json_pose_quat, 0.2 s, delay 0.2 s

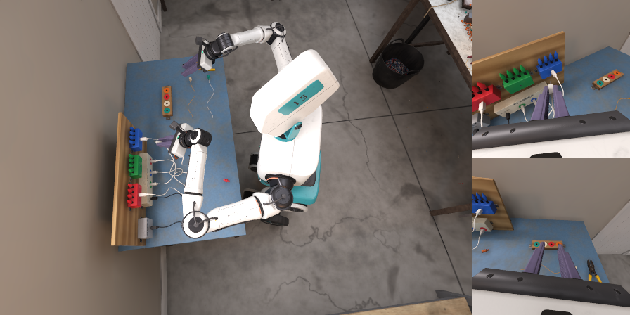R 558 -293 1025, 76 13 -64, 16 -99 0, 34. L 568 81 1004, 80 -6 -60, -7 -100 0, 12. Base. Camera 154 432 1949, 8 -34 -94, -98 -19 -2
{"right": {"position": [0.558, -0.293, 1.025], "rotation": [0.035, -0.902, -0.074, -0.423], "gripper": 0.034}, "left": {"position": [0.568, 0.081, 1.004], "rotation": [0.017, 0.895, -0.030, 0.445], "gripper": 0.012}, "base": [0.000, 0.000, 0.000]}

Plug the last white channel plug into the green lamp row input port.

{"left": {"position": [0.568, 0.143, 0.986], "rotation": [-0.049, 0.901, 0.101, 0.420], "gripper": 0.000}}
